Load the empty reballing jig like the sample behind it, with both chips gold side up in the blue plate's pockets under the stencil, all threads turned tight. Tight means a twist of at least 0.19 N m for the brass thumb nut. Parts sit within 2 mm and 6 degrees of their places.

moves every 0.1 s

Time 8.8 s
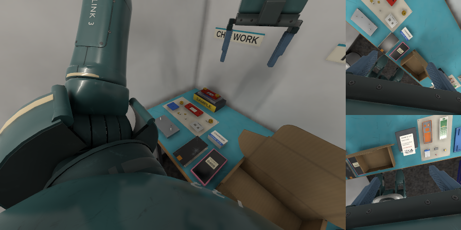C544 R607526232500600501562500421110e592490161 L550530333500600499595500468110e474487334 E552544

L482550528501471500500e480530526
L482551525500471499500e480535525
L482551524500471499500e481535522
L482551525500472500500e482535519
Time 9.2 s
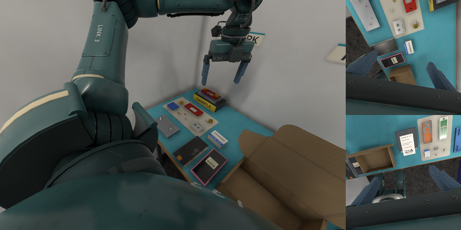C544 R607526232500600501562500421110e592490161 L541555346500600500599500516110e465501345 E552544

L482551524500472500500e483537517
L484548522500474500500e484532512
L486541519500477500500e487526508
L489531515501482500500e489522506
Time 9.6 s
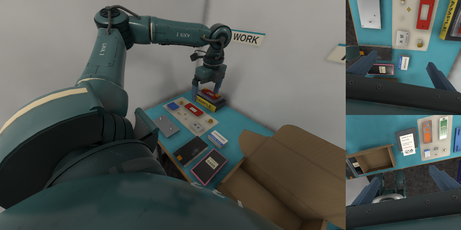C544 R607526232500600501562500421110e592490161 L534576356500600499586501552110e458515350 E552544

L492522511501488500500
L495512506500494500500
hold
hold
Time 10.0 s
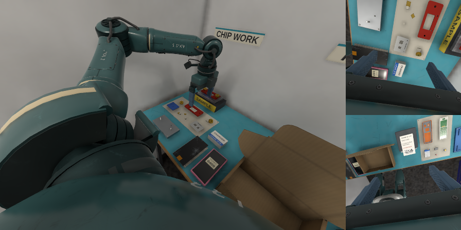C544 R607526232500600501562500422110e592490161 L531582359500600500579500561110e456519352 E552544

hold
L496496505500500500460
L490493512500500500460
L482495522500500500460
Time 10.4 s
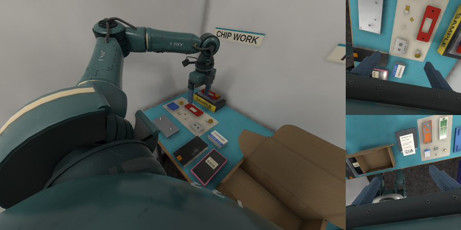C544 R607526232500600501562500422110e592490161 L528580362500600500579500561094e454520351 E552544

L474498531
L469499537
L467500539
L467500540e483506496
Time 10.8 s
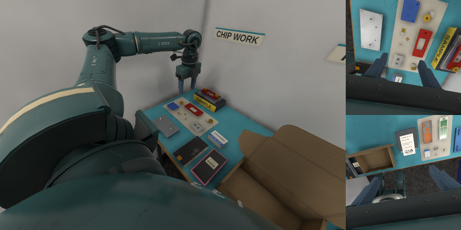C544 R607526232500600501562500422110e592490161 L515580378500600500579500561068e446524350 E552544

L467501541500499501500
L467505540
L468513537
L476527528
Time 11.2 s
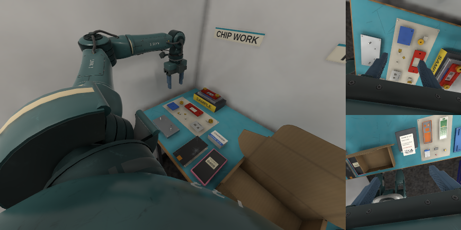C544 R607526232500600501562500422110e592490161 L502583395500600500579500562068e441527349 E552544

L486541517
L494549508
L498550503e504517504
L500548500500500500500
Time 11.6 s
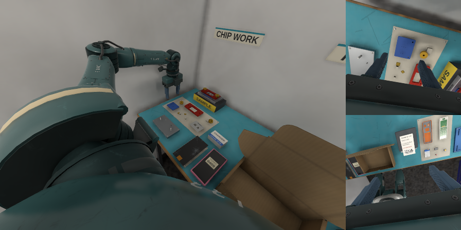C544 R607526232500600501562500422110e592490161 L499602398500600499579501561068e442533350 E552544

L500544500
L501532500
L500522500
L500511500
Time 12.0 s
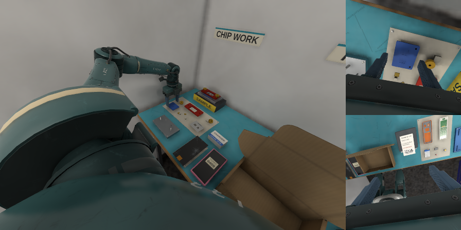C544 R607526232500600501562500422110e592490161 L499617398500600499579501562068e445537352 E552544

hold
hold
hold
hold
L502505500
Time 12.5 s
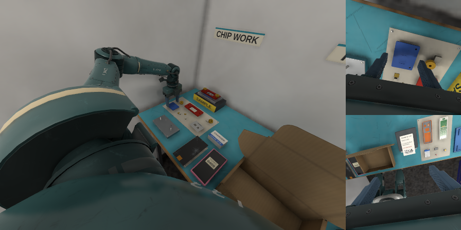C544 R607526232500600501562500422110e592490161 L499618398500600499579501562068e445537352 E552544

L503511501500501500500
L502513501
L501511501
L500506500
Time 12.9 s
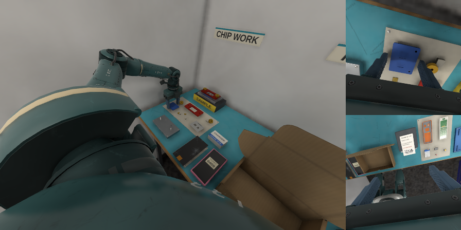C544 R607526232500600501562500422110e592490161 L500623398500600499579501561068e447538352 E552544

L500502500
hold
L500500500500500500496
hold
hold
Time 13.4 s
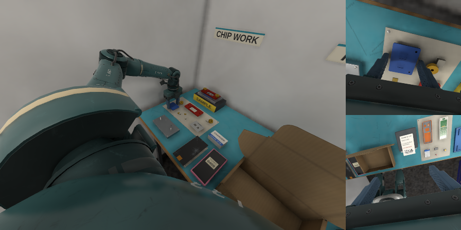C544 R607526232500600501562500422110e592490161 L500623398500600499579500561064e447538352 E552544

L500500500500500500496
hold
L500500500500500500496
hold
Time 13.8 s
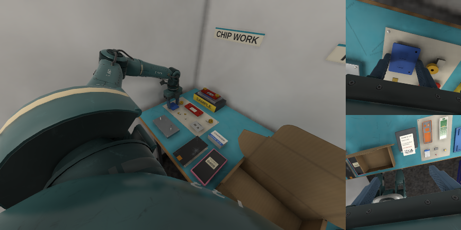C544 R607526232500600501562500422110e592490161 L500623398500600499579500561056e447538352 E552544

L500500500500500500496
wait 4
L500491500
L499483497
L496480484
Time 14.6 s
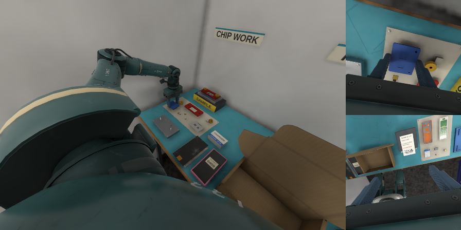C544 R607526232500600500562500422110e592490161 L500619397500600499579500561056e446537352 E552544

L492482469
L490489458
L488496452500500500500
L487499450
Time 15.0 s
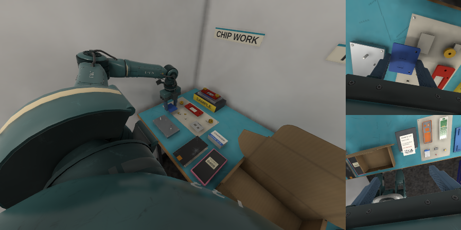C544 R607526232500600500562500422110e592490161 L496614381500600500579500561056e432538346 E552544

L488500450500500500500
L489501453
L490503458
L492507471
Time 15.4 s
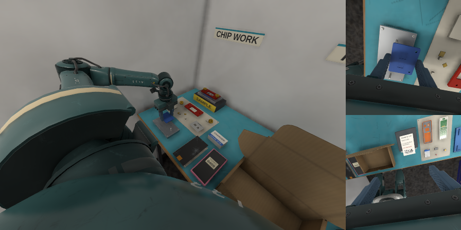C544 R607526232500600500562500422110e592490161 L491614362500600500580500561056e420542339 E552544

L496509484
L499507493
L500503498500500500496
hold
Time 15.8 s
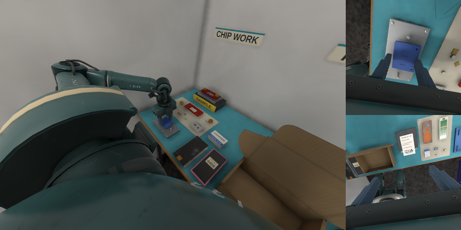C544 R607526232500600500562500422110e592490161 L490617356500600499580500561052e419542338 E552544

hold
L500500500500500500496
hold
L500500500500500500496
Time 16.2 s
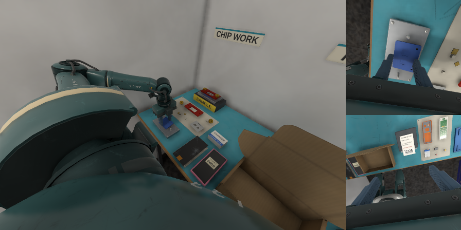C544 R607526232500600501562500422110e592490161 L490617356500600500580500561044e419542338 E552544

hold
L500500500500500500496
hold
L500500500500500500496
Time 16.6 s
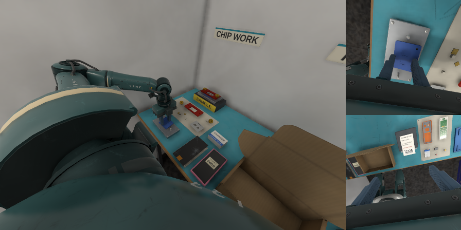C544 R607526232500600501562500422110e592490161 L490617356500600500580500561036e419542338 E552544

hold
L500500500500500500496
hold
L500500500500500500496
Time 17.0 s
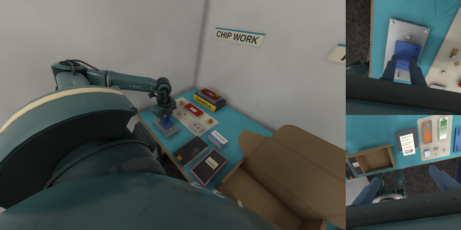C544 R607526232500600501562500422110e592490161 L490617356500600500580500561028e419542338 E552544

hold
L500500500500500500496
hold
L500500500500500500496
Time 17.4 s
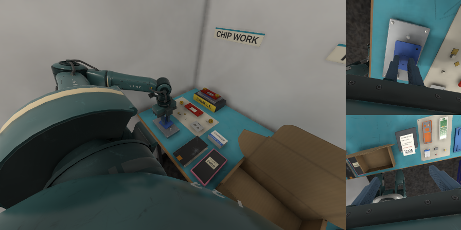C544 R607526232500600501562500422110e592490161 L490617356500600500580500561020e419542338 E552544

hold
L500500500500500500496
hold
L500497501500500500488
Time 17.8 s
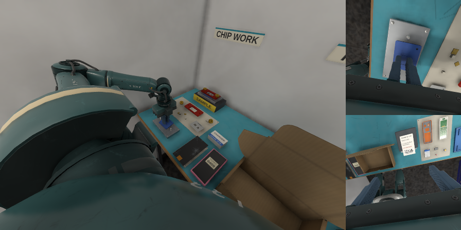C544 R607526232500600501562500422110e592490161 L490617356500600500580500561012e419542338 E552544

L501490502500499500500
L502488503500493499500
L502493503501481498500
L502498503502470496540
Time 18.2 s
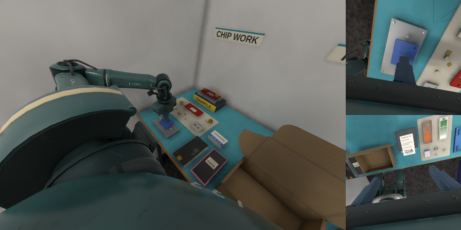C544 R607526232500600501562500422110e592490161 L490614357501600500571499571000e418542337 E552544

L502499503502464495540
L501499503502462494540
L502500503501462494540
L501500503500462493540
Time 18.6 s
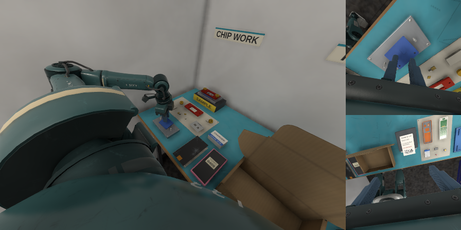C544 R607526232500600501562500422110e592490161 L491613358506600505530494595025e416543335 E552544

L502500503499461492540e494505493
L502500502499461492540
L502500503499462492533
L501500503498464492500
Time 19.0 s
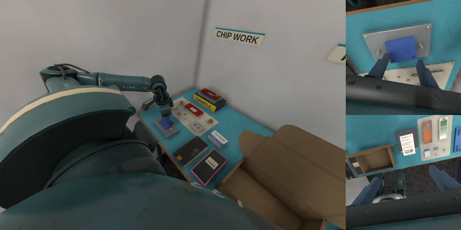C544 R607526232500600501562500422110e592490161 L492614359513599510466496594065e414544333 E552544

L501500503498468493500
L501500501498476495500
L501500500499488497500
L500500500
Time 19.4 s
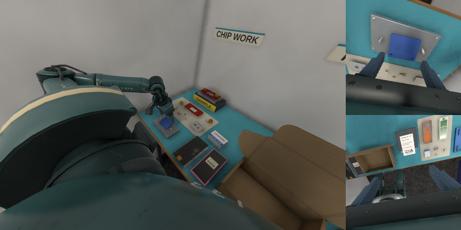C544 R607526232500600501562500422110e592490161 L493613360517598512435501576080e412544331 E552544

hold
hold
L501506499499500500500
L503512498
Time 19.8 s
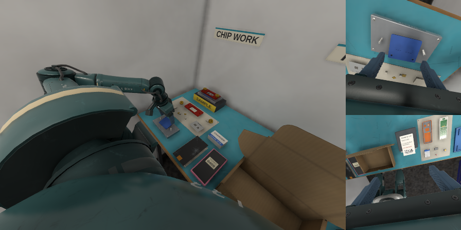C544 R607526232500600501562500422110e592490161 L493615360517598512435502576080e413544332 E552544

L503514499
L503512501499500500500
L501508501
hold
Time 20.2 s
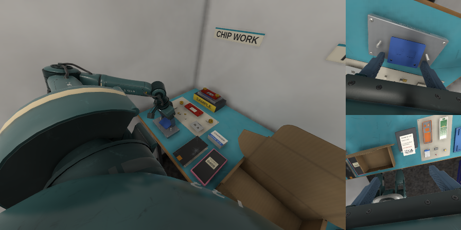C544 R607526232500600500562500422110e592490161 L493620360517598511435503576080e415543334 E552544

hold
L500500500500501500496
hold
L500500500500500500496
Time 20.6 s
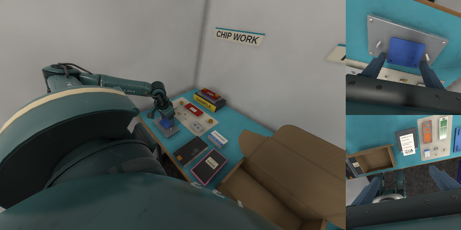C544 R607526232500600501562500422110e592490161 L493620360517598511436503576073e415543334 E552544

hold
L500500500500500500496
hold
L500500500500500500496
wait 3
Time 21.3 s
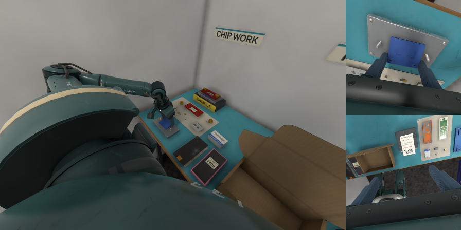C544 R607526232500600501562500422110e592490161 L493620360517598511435503576068e415543334 E552544

L500496499497501505500
L500494498493503510500
L500496496491504511500
L499499494492504510500
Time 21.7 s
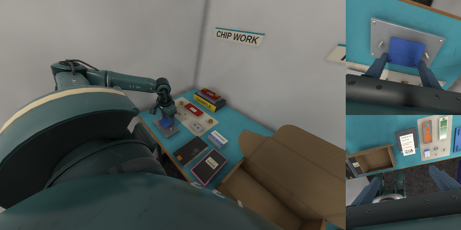C544 R607526232500600501562500422110e592490161 L493618359506600502438502578068e420542338 E552544

L499499495495502506500
hold
hold
hold
L500502501500500501500
